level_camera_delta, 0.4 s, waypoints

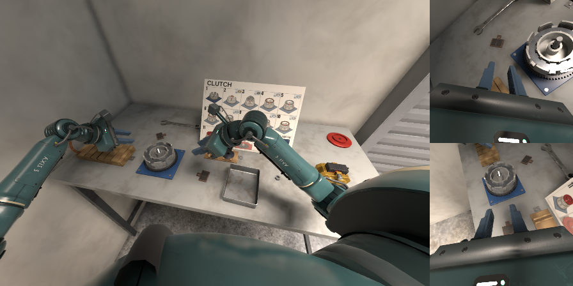R -53 368 360, -71 65 28, 36 -1 93, 33. L -352 421 471, 37 67 64, 49 44 -75, 27. Base. Head -19 44. Camera 534, 0 69 72, 100 0 0

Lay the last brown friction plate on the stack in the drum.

L396495499527492550500 B500500500 E500500
